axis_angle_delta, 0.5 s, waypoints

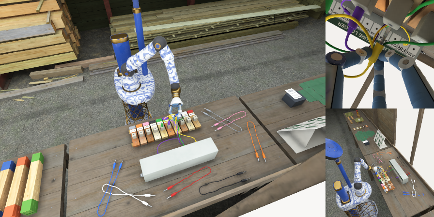R 503 249 129, 89 -26 -38, 27 96 -2, 6, tips 0 -22 146, 5 2 147, -6 2 147. Base. Camera 1153 -43 1092, -61 17 -77, 31 95 -3

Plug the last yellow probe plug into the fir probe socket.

position: 0.4 0.1 -0.6; rotation: -0.05 -1.00 -0.02 0.5; gripper: 1.7; thumb: 0.0 1.8 -0.9; index: -2.5 -1.4 -2.0; middle: 2.5 -1.3 -2.0
base: 0.0 0.0 0.0
